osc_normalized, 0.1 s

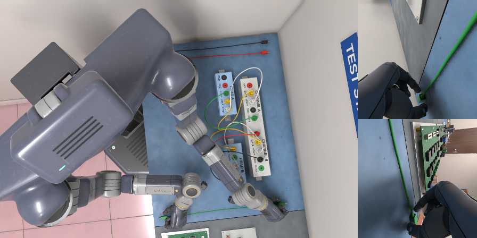R 381 -130 833, -32 -62 -72, 89 -45 0, 11, tips 15 28 124, 16 66 125, 7 43 74, -10 41 66, -22 39 60. L 666 231 834, 35 68 -64, -89 46 0, 12, tips 15 -28 124, 15 -66 126, 6 -44 74, -9 -41 66, -21 -39 60. Base. Camera 221 96 2012, -8 8 -99, 70 71 0

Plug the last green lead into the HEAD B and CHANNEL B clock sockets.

[0.000, 0.000, 0.000, -0.001, 0.001, -0.007, 0.76, 0.000, 0.000, 0.000, 0.000, 0.000, 0.000, 0.000, 0.000, 0.000, 0.000, 0.000, 0.000, 0.000, 0.000, 0.000, 0.000, 0.000, 0.000, 0.000, 0.000, 0.000, 0.75, 0.000, 0.000, 0.000, 0.000, 0.000, 0.000, 0.000, 0.000, 0.000, 0.000, 0.000, 0.000, 0.000, 0.000, 0.000, 0.000, 0.000, 0.000]
